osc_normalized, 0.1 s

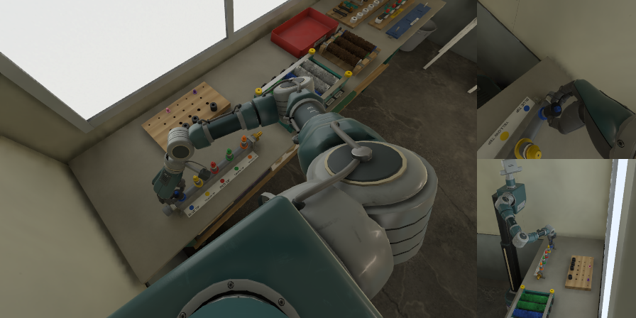R 349 50 111, 1 0 -100, -28 96 0, 24, tips 15 27 124, 25 66 125, 6 66 125, -11 43 56, -22 42 51. Base. Head -34 66. Camera 102 -38 753, 33 -23 -91, -57 -82 0

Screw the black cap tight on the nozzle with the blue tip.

[0.000, -0.003, 0.000, 0.002, 0.008, -0.208, 0.80, 0.000, 0.000, 0.000, 0.000, 0.000, 0.000, 0.000, 0.000, 0.000, 0.000, 0.000, 0.000, 0.000, 0.000, 0.000, 0.000, 0.000, 0.000, 0.000, 0.000]
